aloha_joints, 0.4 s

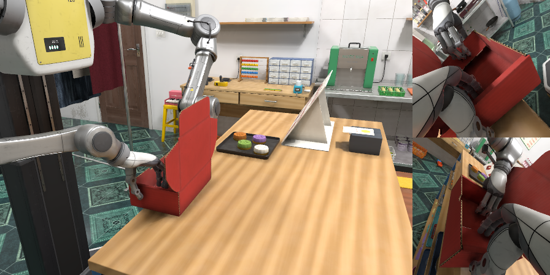R joints 19 46 -63 119 28 -39 7, 460 -92 905, 12 10 -99, 41 90 14, 57, tips 13 17 134, 25 88 135, 7 92 135, -11 91 131. L joints 66 45 -114 103 60 -9 -9, 512 98 870, 10 0 -100, 7 100 1, 65, tips 12 -10 134, 25 -91 136, 6 -91 135, -12 -92 131. Torso joints 914. Base. Camera 943 -759 1366, -38 85 -35, 91 41 -1
[1.160, 0.788, -1.981, 1.800, 1.042, -0.166, -0.159, 0.63, 0.012, -0.010, 0.134, 0.025, -0.091, 0.136, 0.006, -0.091, 0.135, -0.012, -0.092, 0.131, 0.335, 0.811, -1.094, 2.079, 0.494, -0.687, 0.114, 0.55, 0.013, 0.017, 0.134, 0.025, 0.088, 0.135, 0.007, 0.092, 0.135, -0.011, 0.091, 0.131, 0.914, 0.000, 0.000, 0.000]

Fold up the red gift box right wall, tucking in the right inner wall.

[1.141, 0.776, -1.968, 1.787, 1.018, -0.206, -0.149, 0.67, 0.012, -0.010, 0.134, 0.027, -0.099, 0.136, 0.006, -0.092, 0.135, -0.012, -0.092, 0.131, 0.628, 0.897, -1.313, 1.995, 0.964, -0.522, -0.209, 0.55, 0.012, 0.017, 0.134, 0.025, 0.087, 0.135, 0.006, 0.092, 0.135, -0.011, 0.090, 0.132, 0.913, 0.000, 0.000, 0.000]
